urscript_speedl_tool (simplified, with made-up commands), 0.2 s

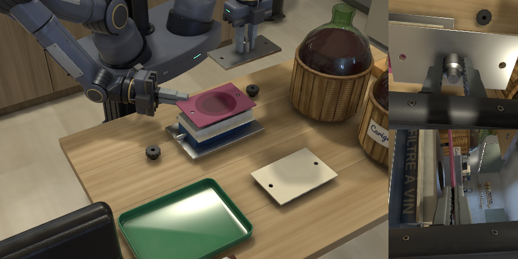R -29 741 992, 97 2 -23, 2 -100 -1, 3. L 125 628 1062, 0 100 0, 85 0 53, 24. Camera 835, 0 65 76, 100 0 0

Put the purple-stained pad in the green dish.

right: speedl(in_tool([-0.090, 0.060, 0.009, 0.18, 0.01, 0.13]), a=5)
right: rq_move(255)
left: speedl(in_tool([0.000, 0.000, 0.000, 0.00, 0.00, 0.00]), a=5)
left: rq_move(255)
